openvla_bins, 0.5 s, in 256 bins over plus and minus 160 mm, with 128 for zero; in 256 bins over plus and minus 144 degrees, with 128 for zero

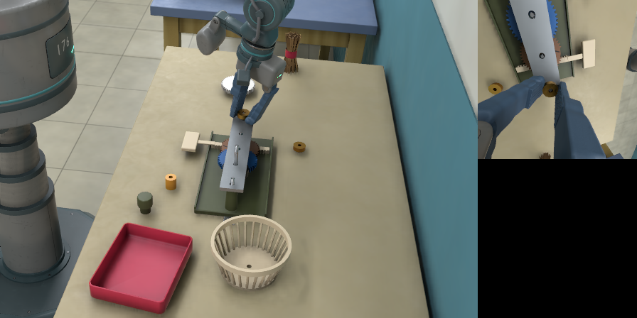R 0 -98 1276, -22 71 67, -81 -51 28, 24. Camera 771, 5 -80 -60

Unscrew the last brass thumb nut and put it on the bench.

129 133 119 131 83 94 0
